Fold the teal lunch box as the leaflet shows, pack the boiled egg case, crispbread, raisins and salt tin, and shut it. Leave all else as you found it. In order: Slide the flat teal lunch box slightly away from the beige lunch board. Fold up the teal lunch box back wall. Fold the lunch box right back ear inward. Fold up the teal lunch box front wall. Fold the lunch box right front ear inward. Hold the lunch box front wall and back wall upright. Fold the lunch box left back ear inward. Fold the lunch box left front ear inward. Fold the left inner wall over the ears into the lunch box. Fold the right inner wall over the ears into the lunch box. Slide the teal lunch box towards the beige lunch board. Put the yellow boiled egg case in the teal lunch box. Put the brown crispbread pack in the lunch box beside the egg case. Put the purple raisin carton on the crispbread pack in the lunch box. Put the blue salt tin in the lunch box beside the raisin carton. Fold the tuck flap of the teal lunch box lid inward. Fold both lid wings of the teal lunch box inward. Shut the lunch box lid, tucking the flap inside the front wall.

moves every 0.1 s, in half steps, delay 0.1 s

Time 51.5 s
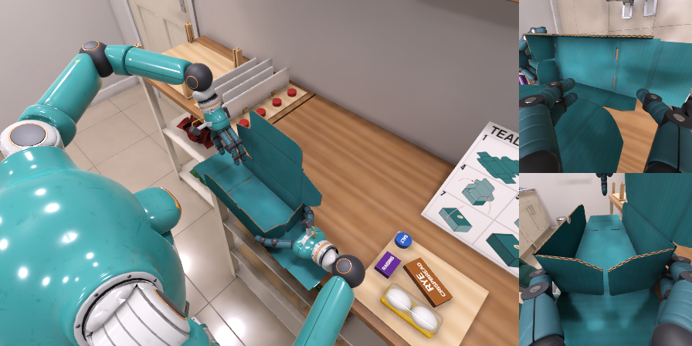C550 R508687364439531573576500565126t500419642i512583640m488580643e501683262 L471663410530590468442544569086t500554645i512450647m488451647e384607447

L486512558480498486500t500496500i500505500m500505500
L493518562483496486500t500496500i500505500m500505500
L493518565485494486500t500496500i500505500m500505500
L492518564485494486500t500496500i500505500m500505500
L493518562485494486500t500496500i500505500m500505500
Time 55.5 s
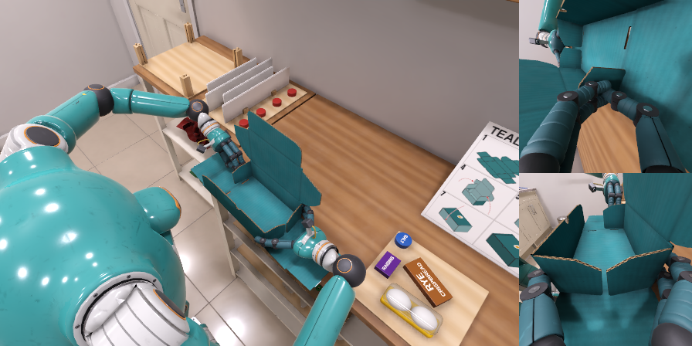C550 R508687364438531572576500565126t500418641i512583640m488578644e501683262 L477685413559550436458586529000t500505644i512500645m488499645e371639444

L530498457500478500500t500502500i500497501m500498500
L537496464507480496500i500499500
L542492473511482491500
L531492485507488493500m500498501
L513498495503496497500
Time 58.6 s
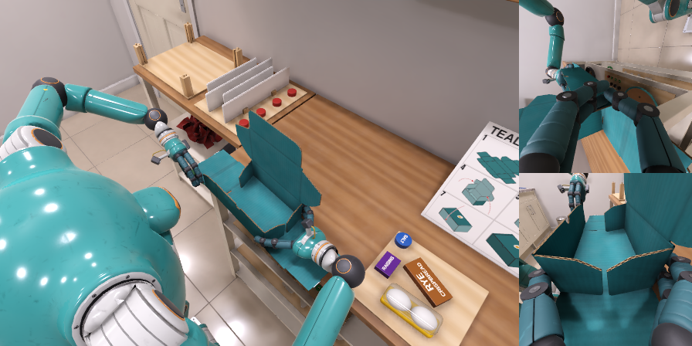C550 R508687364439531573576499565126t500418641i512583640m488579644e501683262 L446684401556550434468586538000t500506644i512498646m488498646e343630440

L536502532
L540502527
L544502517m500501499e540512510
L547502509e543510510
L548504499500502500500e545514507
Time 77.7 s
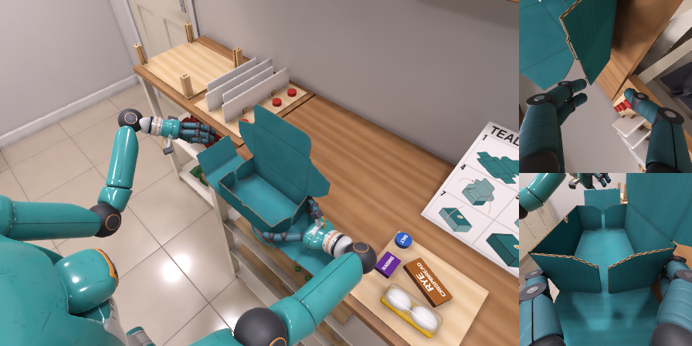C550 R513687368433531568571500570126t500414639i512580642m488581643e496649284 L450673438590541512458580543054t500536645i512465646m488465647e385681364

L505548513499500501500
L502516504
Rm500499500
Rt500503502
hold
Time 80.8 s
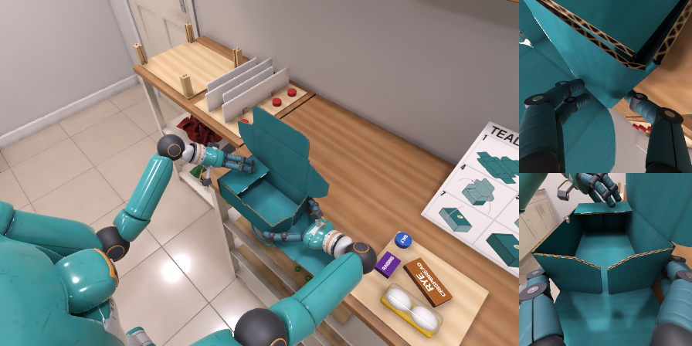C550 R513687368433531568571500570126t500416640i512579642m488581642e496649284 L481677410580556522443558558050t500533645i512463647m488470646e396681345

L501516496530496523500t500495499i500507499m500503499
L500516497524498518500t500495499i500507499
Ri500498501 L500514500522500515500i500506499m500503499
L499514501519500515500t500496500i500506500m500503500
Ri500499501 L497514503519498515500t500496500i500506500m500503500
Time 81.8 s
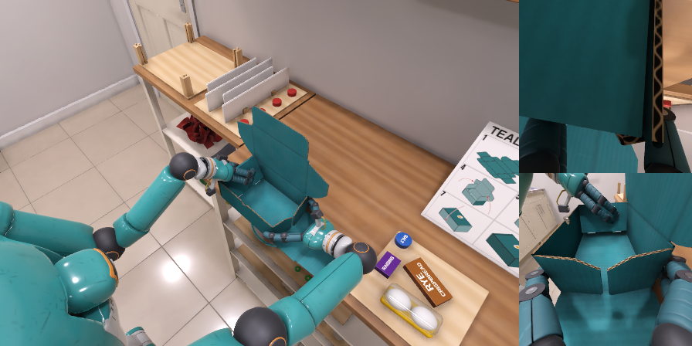C550 R513687368433531568571500570126t500416640i512580642m488581642e496648284 L481682410560563549430512570028t500522644i512475646m488479645e392683346

L496508504513500512500t500493498i500508498m500505499
L494508503512500511500t500493498i500508498m500506499
L494508500504496504500t500493499i500508499m500506499
L494506500499490499500t500493499i500507499m500506499
L496504499t500492498i500507499m500507498
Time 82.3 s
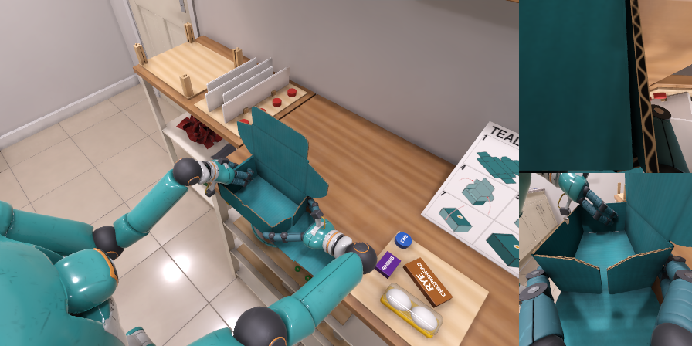C550 R513687368433531567571500570126t500415640i512580642m488581642e496648284 L480684411554563556429498570014t500515642i512482644m488486644e391683347

L497504500499498499500t500490497i500508498m500509497
Rt500502500 Li500509498m500511497
Lt500489496i500509497m500512496
Rt500502500 Lt500488495i500510497m500513495
Lt500486495i500510497m500513495
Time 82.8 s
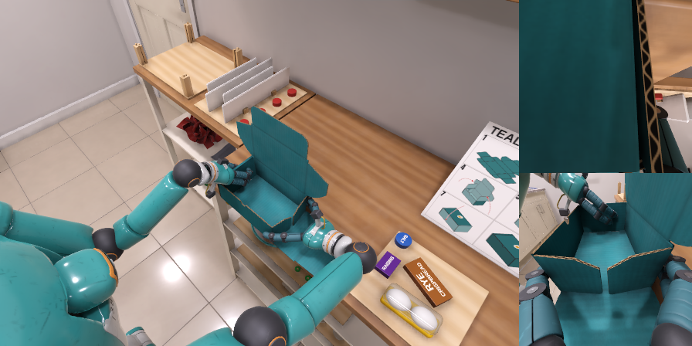C550 R512687368433531567571500570126t500416640i512580642m488581642e496648284 L479683411553563557427500568011t500513643i512484645m488487645e391684346

Lt500486494i500510497m500514494
Rt500501501i500499501 Lt500485494i500510497m500515494
Lt500485493i500509497m500516493
L501504499t500485493i500508497m500517493
Rt500496497i500504497m500508494 Lt500484492i500509497
Rt500495497i500507496m500508495 Lt500483492m500518492
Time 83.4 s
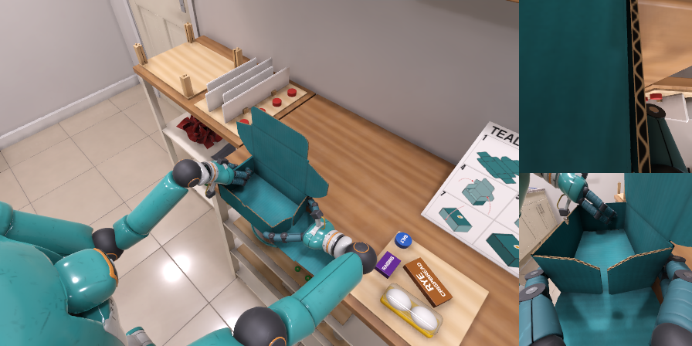C550 R513687368433531568571500570126t500416640i512580642m488581642e496648284 L479684411553563557427499568004t500511643i512489644m488489644e391684346

Rt500495496i500509495 Lt500482491i500510496m500519491
Rt500497499i500506497
Ri500502498 Lt500480490i500511496m500520490
hold
Rt500501500 Lt500479489i500512495m500522489
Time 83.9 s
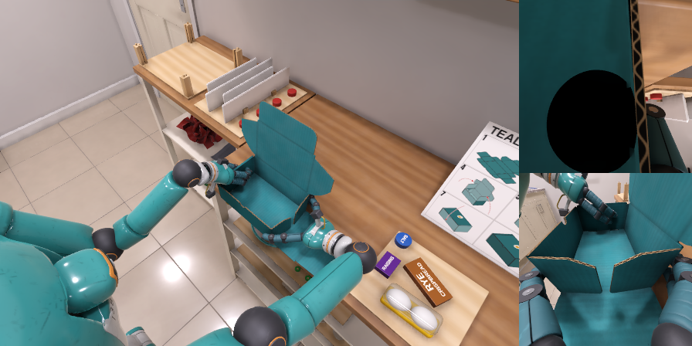C550 R513687368433531567571500570126t500410636i512589637m488589638e496648284 L479684411553563557427499568004t500510643i512490645m488490644e391684346

hold
Lt500478488i500513494m500523488
Ri500500501 L500508500t500483492i500509497m500518492
L500512500t500486494i500506498m500516493
L500516500t500489495i500504499m500514494
L500522500t500490496i500502499m500513494
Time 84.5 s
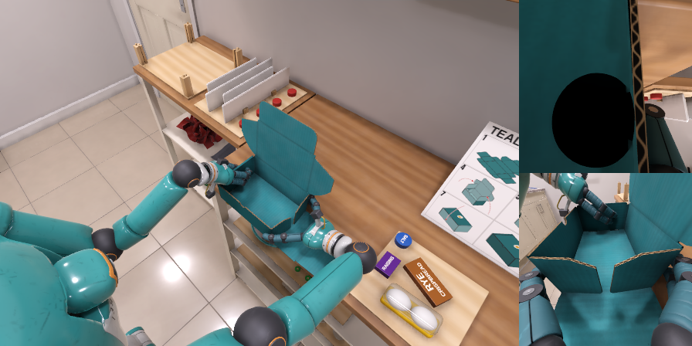C550 R512687368433531568571500570126t500411636i512589637m488589638e496648284 L479684411553562558427500568004t500511644i512490645m488490645e391684346

Ri500499500 L500526500t500492497i500501500
L500528500
L499528501t500493497i500500501m500512495
L499524501t500493497m500510496
L499528501t500493498
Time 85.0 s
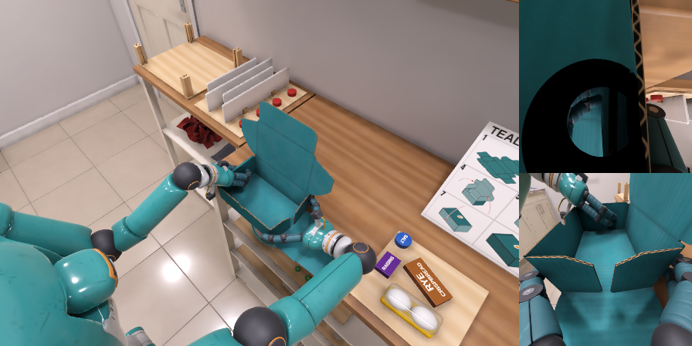C550 R512687368433531567571500570126t500411636i512589637m488589638e496648284 L479685411554562558427500568005t500512644i512489646m488490644e390685345

Ri500499501 L499528501t500492497i500504498m500505500
L500528503
Li500503498m500505499
Ri500498501
L500524503
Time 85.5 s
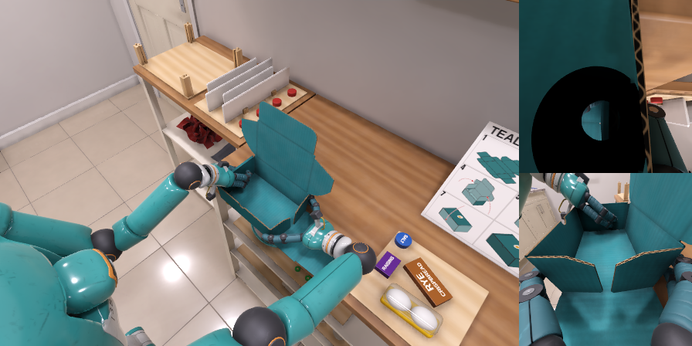C550 R512687368433531567571500570126t500411636i512590637m488589638e496648284 L479686411552563557427499568005t500512644i512489645m488490645e391684346

hold
Ri500498501
Ri500500501
Ri500501500
Lt500489495i500505498m500508497
Lt500480489i500512494m500515493
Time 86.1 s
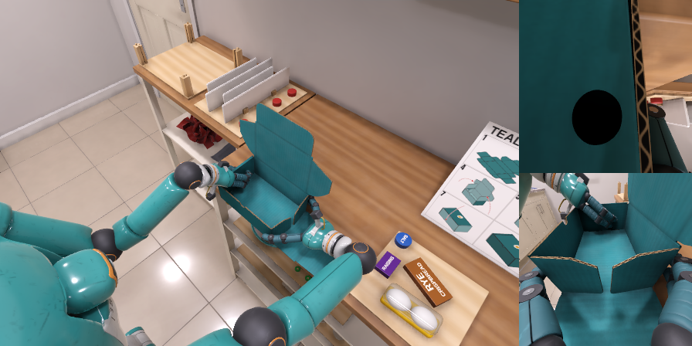C550 R512687368433531567571500570126t500411636i512589638m488589638e496648284 L479686411552564557427500568004t500511644i512490644m488490645e391684346

Lt500476486i500516492m500519491
Lt500475486i500516492m500520491
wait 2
Lt500478488i500514494m500518492
L500524503t500482491i500510496m500514494
Lt500485493i500508497m500512495
L500526503t500487494i500507497m500510496
Lt500488495i500505498m500509497
Lt500489495m500508497
Lt500490496i500504499
Lm500507497
L500524503t500493497i500503499m500505498
L500516503t500497499i500501499m500502499
L500506503t500501500i500499500m500499500
L501498501t500502500i500498500m500498500
L501494499t500503500i500497500m500497500
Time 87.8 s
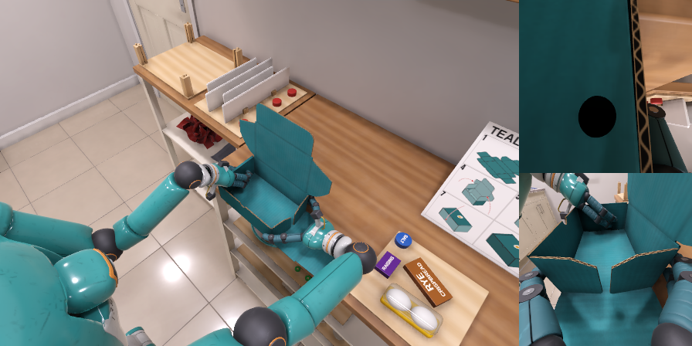C550 R512687368433531567571500570126t500411636i512589638m488589638e496648284 L479686411552564556427500568007t500513644i512489645m488489645e391684346

L504488496t500504500i500496500m500496500
L503488494t500505500i500495500m500494500
L501494496t500505501i500495501m500494501
Li500496501
Li500497501
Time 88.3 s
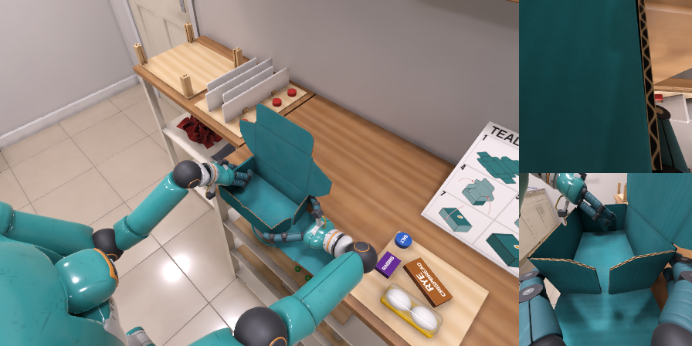C550 R513686368433531568571500570126t500411636i512589638m488589638e496648284 L479684410553563557427500568019t500519645i512483645m488482646e392684346

Lt500501500
Lt500501500
hold
L500506500
hold
L500506500
hold
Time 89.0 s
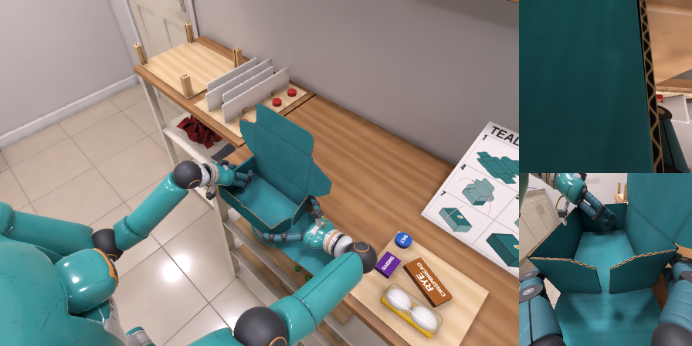C550 R513687368433531568571500570126t500411636i512589638m488589638e496648284 L480684410553563557427500568023t500521645i512481646m488481646e391684345

hold
hold
L500502497t500495500i500504500m500504500
hold
L500502497t500495500m500505500
Lt500501500i500504500m500505500
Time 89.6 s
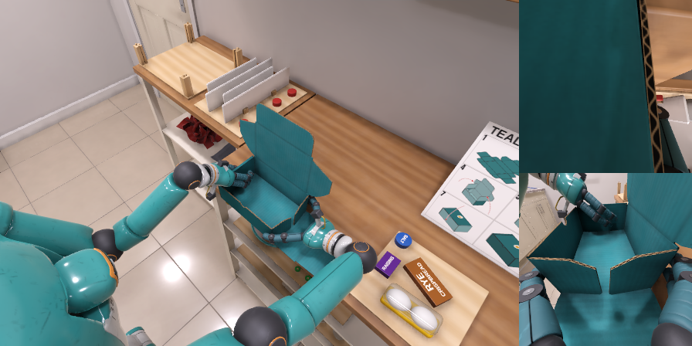C550 R513687368433531567571500570126t500411636i512589638m488589638e496648284 L480684410553563557427500568017t500517645i512484646m488484646e391684345

Lt500501500i500504500m500505500
Li500504500m500505500
Li500504500m500505500
Li500504500m500505500
Li500504500m500505500
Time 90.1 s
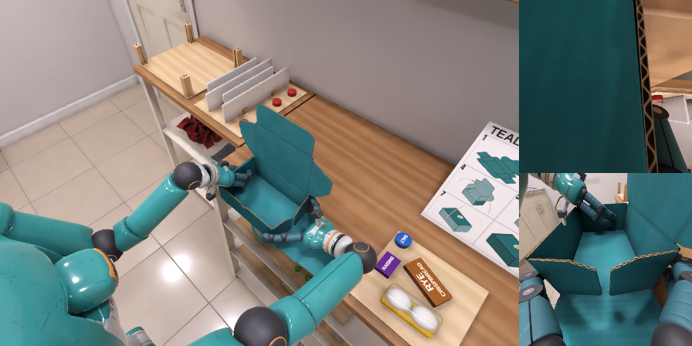C550 R513687368433531567571500570126t500411636i512589638m488589638e496648284 L480684409553563557427500568011t500518646i512489646m488490647e391684345

Li500504500m500505500
Li500504500m500500499
Li500502500m500501499
Lt500496498i500501499m500503498
Lt500495498i500501499m500505499
L500500500
L500498500i500502499
hold
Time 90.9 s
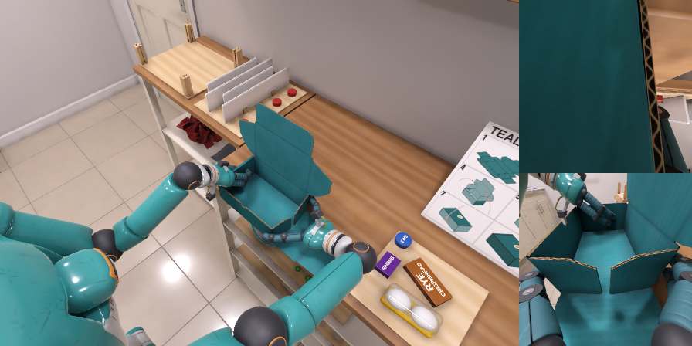C550 R513687368433531567571500570126t500411636i512589638m488589638e496648284 L480684409553563557427500568007t500517645i512493646m488493647e391684345

hold
hold
R496500496t500507505i500490506m500490506 L493500496t500493498i500503499m500506498
R490500490t500511507i500486508m500486508 L488500492t500492497i500504498m500507497
R487500485t500511507i500490506m500487508 L487500488t500492497i500505498
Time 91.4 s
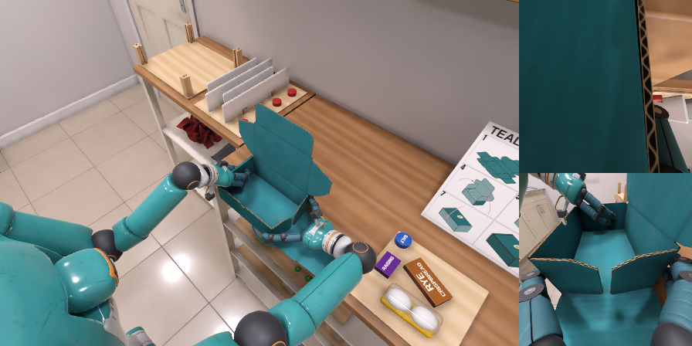C550 R512687368433531567571500570126t500414638i512585640m488585640e496650283 L479684409553563557427500568006t500517645i512493646m488494647e391684345

R486500486t500499499i500499500m500501499 L490498488
R486500489t500501500i500499500m500501499 L490498488
R487500490t500504501i500497501m500498500 L490500490i500503499
R491500495t500506503i500495502m500496502 L491500495
R497500497t500506503i500493503m500494503
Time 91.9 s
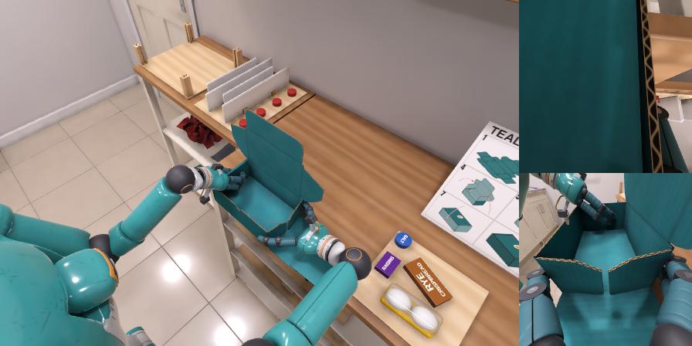C550 R509687365433531568571500570126t500418641i512581642m488581642e495660274 L475684406553563557427500568006t500517645i512494646m488494647e389686343

hold
R500500500i500494503
Rt500504502i500496502m500496501
Rt500502501i500499501m500499501
Rt500499499i500501499m500501499
Rt500498498i500502498m500502498
Rt500497498i500503498m500503498
Rt500496497i500504497m500505497
Rt500487491i500514492m500515491
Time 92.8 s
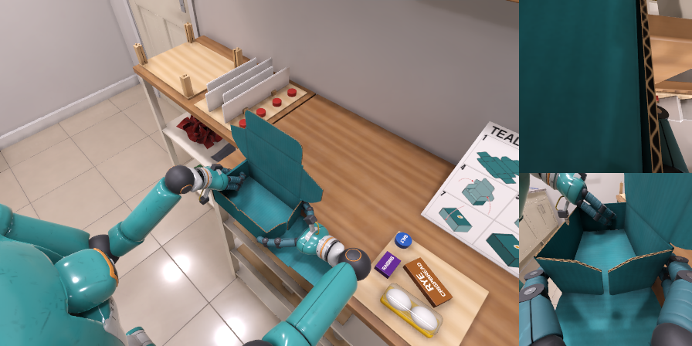C550 R508686365433531568571500570126t500416639i512583641m488582641e494660273 L475684406553563557427500568006t500517645i512494646m488494647e388686342

Rt500484487i500518489m500519488
hold
Rt500493494i500508494
hold
Rt500498499
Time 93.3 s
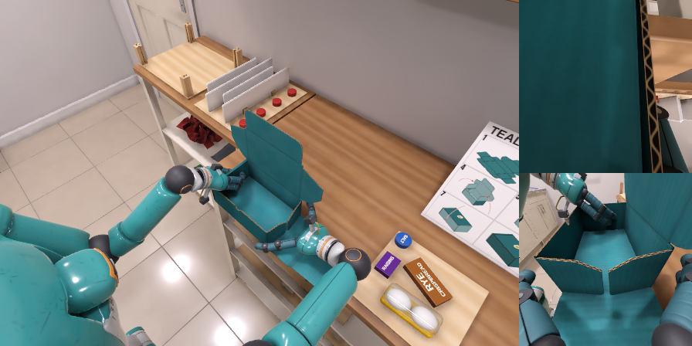C550 R508687365433531567571500570126t500399626i512602629m488602629e494660273 L475684406553563557427500568006t500517645i512494646m488494647e388686342

R500500497
R508498480
R515494459
R513490440
R510490429503502497500
R512492426515508481500
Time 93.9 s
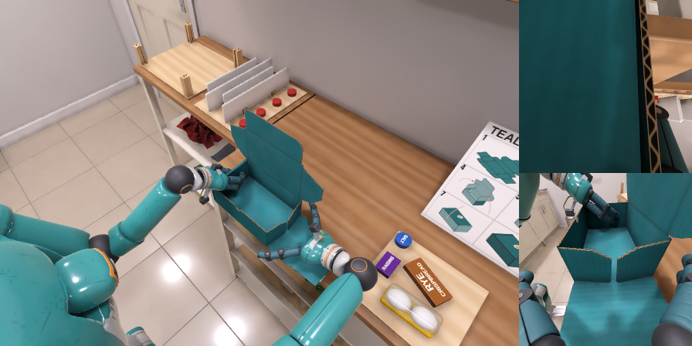C550 R510685357433531568571500570126t500398626i512602629m488602629e495663266 L475684406553563557427500568006t500517645i512494646m488494647e388686342

R514492428527514465500
R512494426532518458500
R513494432529516461500
R509496459518510476500
R503498489
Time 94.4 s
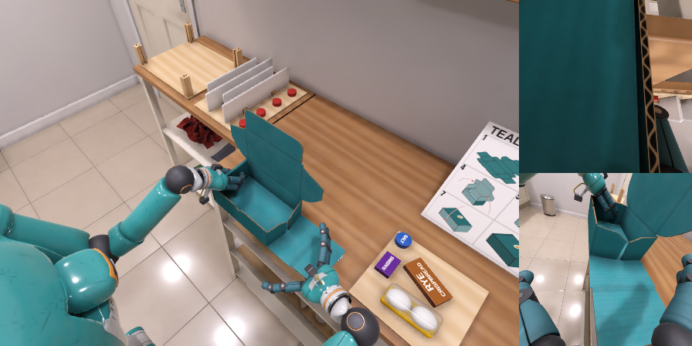C550 R514684337452532582574464557126t500398626i512602629m488602629e489676238 L475684406553563557427500568006t500517645i512494646m488494647e388686342

R499500501
hold
hold
hold
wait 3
Rt500501501i500499501m500499501
